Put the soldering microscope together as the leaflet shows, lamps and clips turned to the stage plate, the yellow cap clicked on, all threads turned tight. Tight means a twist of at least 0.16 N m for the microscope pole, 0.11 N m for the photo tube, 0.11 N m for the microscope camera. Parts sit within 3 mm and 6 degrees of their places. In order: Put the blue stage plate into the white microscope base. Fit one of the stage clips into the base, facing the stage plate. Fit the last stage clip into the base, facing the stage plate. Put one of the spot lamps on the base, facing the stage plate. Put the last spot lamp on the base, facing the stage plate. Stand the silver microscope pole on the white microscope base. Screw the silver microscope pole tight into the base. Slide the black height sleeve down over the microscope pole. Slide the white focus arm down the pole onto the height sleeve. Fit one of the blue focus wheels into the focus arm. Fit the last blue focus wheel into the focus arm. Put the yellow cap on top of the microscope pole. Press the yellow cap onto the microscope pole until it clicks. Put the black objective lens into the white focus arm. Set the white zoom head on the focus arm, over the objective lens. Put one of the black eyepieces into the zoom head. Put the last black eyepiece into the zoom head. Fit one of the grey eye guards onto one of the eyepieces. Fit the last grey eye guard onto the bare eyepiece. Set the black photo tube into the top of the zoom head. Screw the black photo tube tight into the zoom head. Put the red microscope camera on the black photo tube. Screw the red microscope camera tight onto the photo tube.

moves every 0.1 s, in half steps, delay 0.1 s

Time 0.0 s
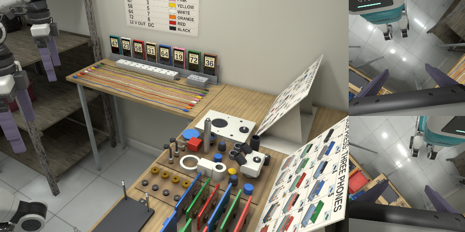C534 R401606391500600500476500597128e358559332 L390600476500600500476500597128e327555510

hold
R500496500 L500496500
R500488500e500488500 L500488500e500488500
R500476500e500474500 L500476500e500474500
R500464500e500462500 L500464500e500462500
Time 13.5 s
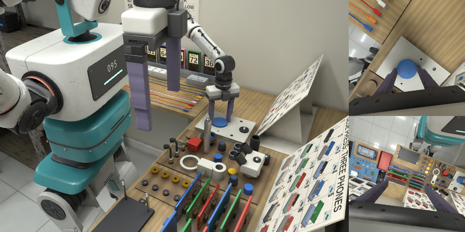C534 R491564355500600500534500594128e424518329 L546671493500600500597500524068e504575548

hold
L500500500500500500514
hold
hold
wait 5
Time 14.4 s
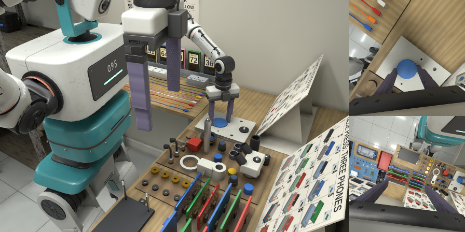C534 R491564355500600500534500594128e424518329 L546671493500600500597500524080e504575548

L500496500
L500482500500496500500
L496466496500492500500
L478450478500482500500e492484506
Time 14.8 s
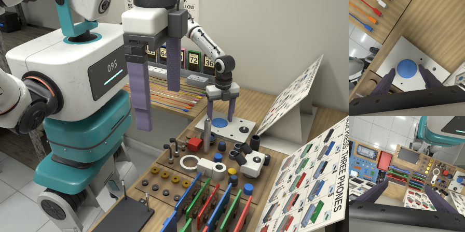C534 R491564355500600500534500594128e424518329 L546668493500600500597500526082e503574549

L458440458500472500500e496478502
L433444439500460500500
L417454425500450500500
L411464417500446502500
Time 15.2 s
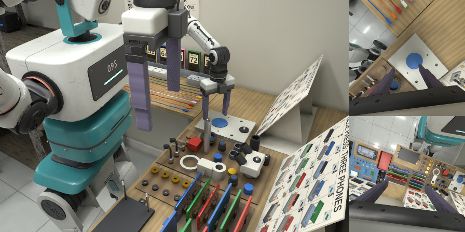C534 R491564355500600500534500594128e424518329 L534656482501600500588499548082e504570548

L409476415500446502500
L413492417500450502500e551474441
L421506425498456502500e551480431
L441526445498466502500
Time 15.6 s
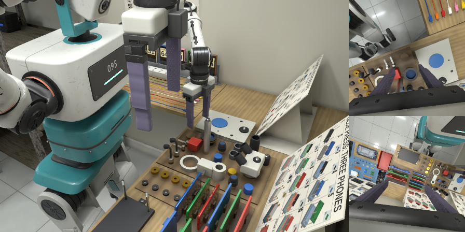C534 R491564355500600500534500594128e424518329 L516652465501600501563499577082e514565535

L464542464498476502500
L482542484
L494532494498496500500
L500518498
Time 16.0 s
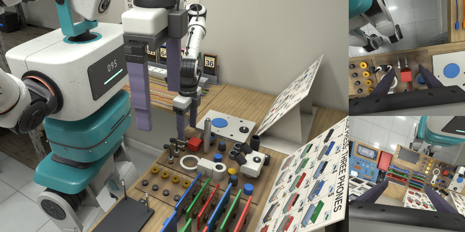C534 R491564355500600500534500594128e424518329 L508660458500600501551499586082e519568528

hold
hold
hold
hold
L500500500500500500460
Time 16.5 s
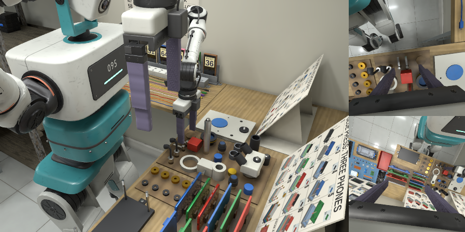C534 R491564355500600500534500594128e424518329 L508661458500600500551500586082e519569528

L500500500500500500460
L500500500500500500460
hold
L500500500500500500460
L500500500500500500465
hold
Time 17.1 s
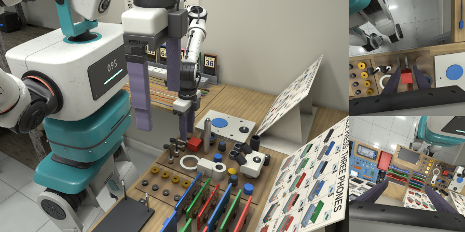C534 R491564355500600500534500594128e424518329 L508661458500600500551500586042e519569528

hold
hold
hold
L500504500
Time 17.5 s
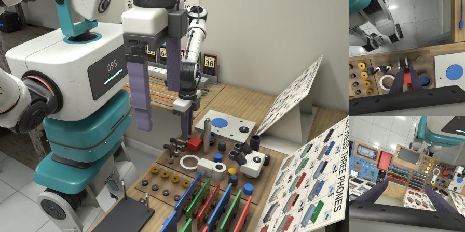C534 R491564355500600500534500594128e424518329 L508661458500600500551500586020e519569528

L500514502500502500500
L500526502
L500534500500502500500
L500534500
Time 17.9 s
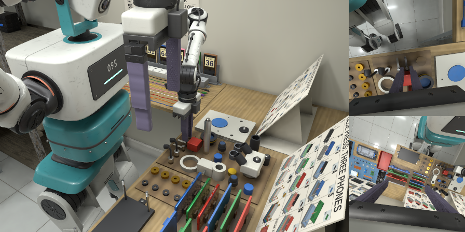C534 R491564355500600500534500594128e424518329 L508666458500600500552500585020e520571527

L500528502500502500500
L500516500
hold
hold
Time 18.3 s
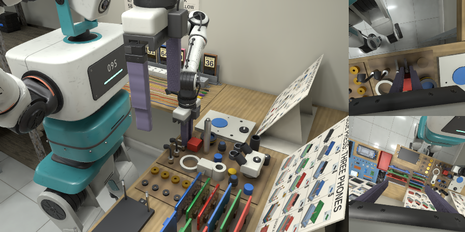C534 R491564355500600500534500594128e424518329 L508670459500600500553500585020e520574527

L500500500
hold
hold
L500500500500500500481
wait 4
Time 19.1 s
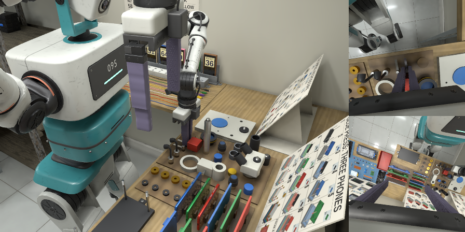C534 R491564355500600500534500594128e424518329 L508670459500600500553500585011e520574527

hold
L500492500e500488498
L500476500
L502456502500508500500
L510434506500522500500
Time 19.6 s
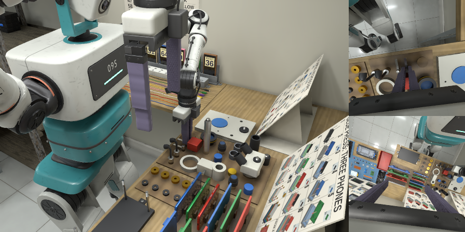C534 R491564355500600500534500594128e424518329 L508667459500600500553500585011e519570528

L528428518500540502500
L552438531502554502500
L577460545502564500500
L593484557500574500500
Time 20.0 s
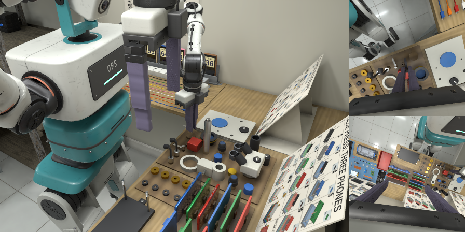C534 R491564355500600500534500594128e424518329 L517653463500600500578500563011e513566537

L597510561500578500500e474510532
L593528557500574498500e484510520
L577542545502564496500
L552552531502548496500
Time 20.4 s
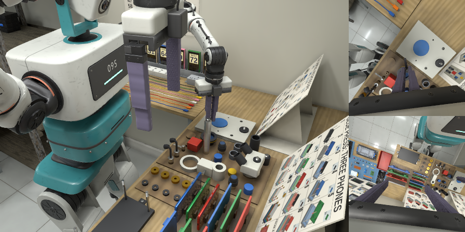C534 R491564355500600500534500594128e424518329 L537656476499600499599501514011e509569542

L528550516500530498500
L510540506500514498500
L502524502
hold
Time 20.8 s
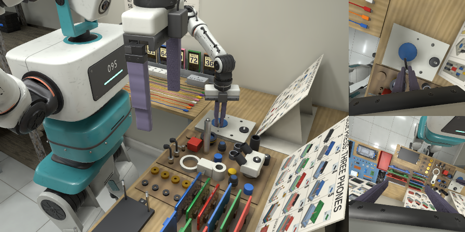C534 R491564355500600500534500594128e424518329 L542665479500600500600500495011e510572542

L498502500
hold
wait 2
L500502500
L500506500500502502500
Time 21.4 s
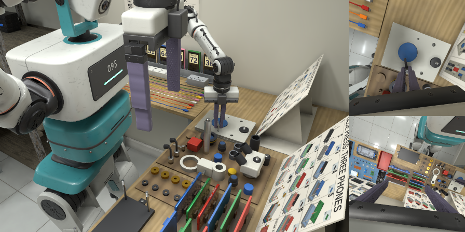C534 R491564355500600500534500594128e424518329 L542666479500600500600500495011e510572542

L500508500500504502500
L500508498
L500506498
L500506500
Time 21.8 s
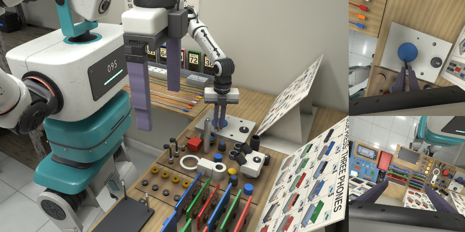C534 R491564355500600500534500594128e424518329 L542667479499600500600501493011e511572541

L500506500
L500506500
L500506500
L500510500
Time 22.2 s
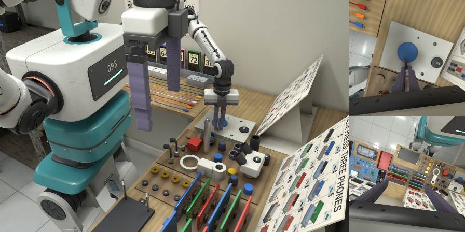C534 R491564355500600500534500594128e424518329 L542669479499600500600501493011e511573541

L500510500
hold
hold
L500502500500500500515
